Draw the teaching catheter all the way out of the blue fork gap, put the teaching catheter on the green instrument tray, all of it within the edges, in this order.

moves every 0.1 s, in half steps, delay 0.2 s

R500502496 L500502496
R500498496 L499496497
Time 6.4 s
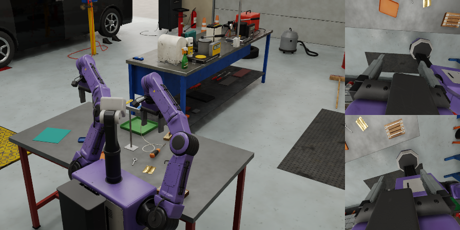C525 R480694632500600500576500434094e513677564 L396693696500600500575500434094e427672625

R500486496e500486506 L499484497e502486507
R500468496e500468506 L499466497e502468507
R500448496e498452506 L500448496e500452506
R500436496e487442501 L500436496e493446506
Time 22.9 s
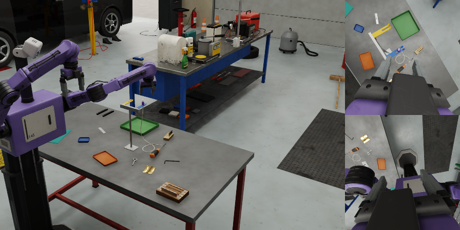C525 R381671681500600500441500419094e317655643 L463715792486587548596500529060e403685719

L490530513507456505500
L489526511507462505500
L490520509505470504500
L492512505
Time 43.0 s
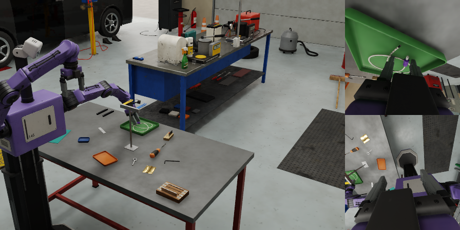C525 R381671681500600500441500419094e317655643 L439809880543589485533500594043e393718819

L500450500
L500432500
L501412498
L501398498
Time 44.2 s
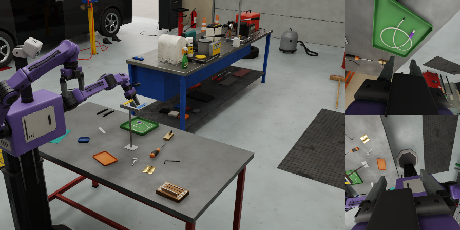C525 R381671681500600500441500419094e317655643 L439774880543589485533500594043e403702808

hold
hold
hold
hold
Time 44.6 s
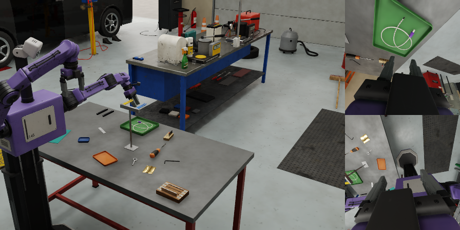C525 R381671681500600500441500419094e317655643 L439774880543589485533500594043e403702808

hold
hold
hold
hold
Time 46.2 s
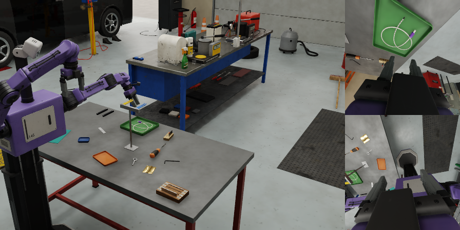C525 R381671681500600500441500419094e317655643 L439774880543589485533500594043e403702808

hold
hold
hold
hold
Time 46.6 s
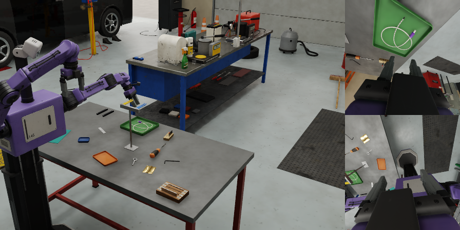C525 R381671681500600500441500419094e317655643 L439774880543589485533500594043e403702808

hold
hold
hold
hold
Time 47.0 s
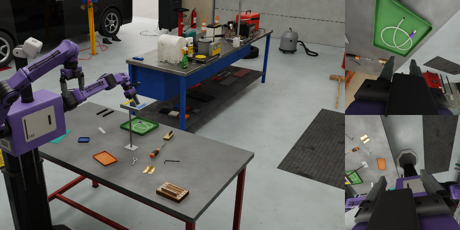C525 R381671681500600500441500419094e317655643 L439774880543589485533500594043e403702808

hold
hold
hold
hold
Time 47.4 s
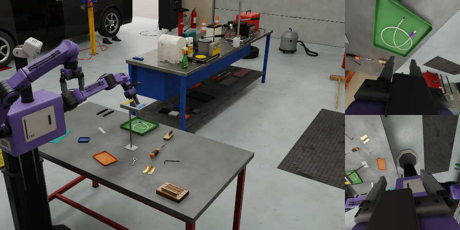C525 R381671681500600500441500419094e317655643 L439774880543589485533500594043e403702808

hold
hold
hold
hold
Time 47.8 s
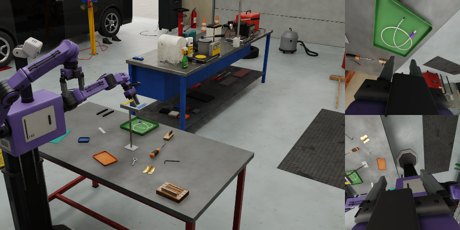C525 R381671681500600500441500419094e317655643 L439774880543589485533500594043e403702808

hold
hold
hold
hold
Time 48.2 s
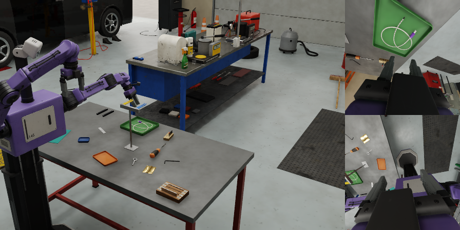C525 R381671681500600500441500419094e317655643 L439774880543589485533500594043e403702808

hold
hold
hold
hold
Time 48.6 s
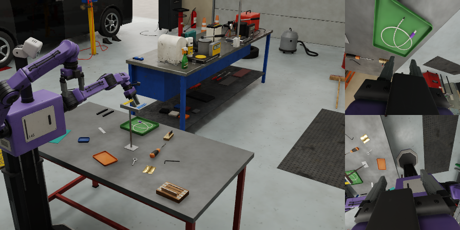C525 R381671681500600500441500419094e317655643 L439774880543589485533500594043e403702808

hold
hold
hold
hold
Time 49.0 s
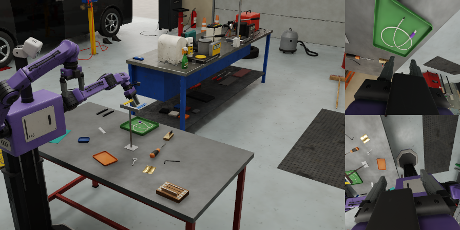C525 R381671681500600500441500419094e317655643 L439774880543589485533500594043e403702808

hold
hold
hold
hold
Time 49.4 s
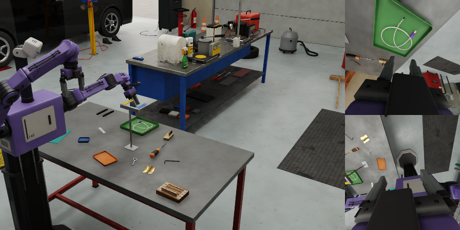C525 R381671681500600500441500419094e317655643 L439774880543589485533500594043e403702808

done
